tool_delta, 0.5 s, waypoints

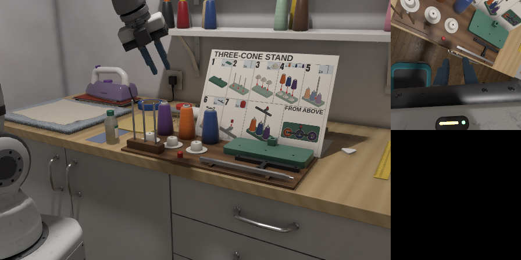R -90 144 969, 36 91 23, 93 -36 -4, 24. Camera 421, 0 31 95, 100 1 0

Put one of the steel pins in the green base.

R575451513521514561500
